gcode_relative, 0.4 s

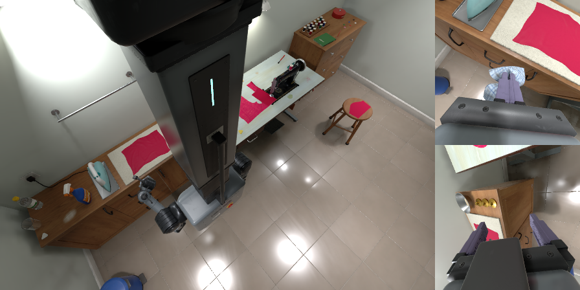R 430 -259 185, 53 0 -85, -85 -4 -53, 94. L 470 274 159, 56 18 -81, 31 -95 0, 3. Base. Camera -274 139 1604, 39 -28 -88, -63 -78 -3

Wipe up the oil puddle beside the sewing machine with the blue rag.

T2 G91 G1 X0.0 Y0.0 Z0.0 A0.0 B0.0 C0.0 S0.0
M100 (base) -18.2 -126.5 0.1
